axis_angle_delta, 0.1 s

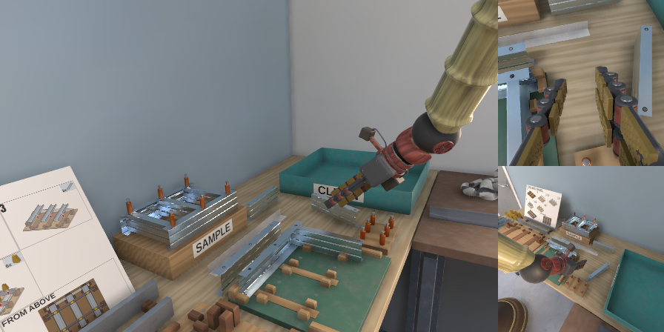R 359 -767 95, 63 -38 -67, -52 -85 -1, 34. Base. Camera 378 24 431, 23 -93 -30, -97 -22 -7

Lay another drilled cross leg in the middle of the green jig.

position: -0.7 -5.1 0.7; rotation: 0.01 0.01 -1.00 6.5
base: 0.0 0.0 0.0
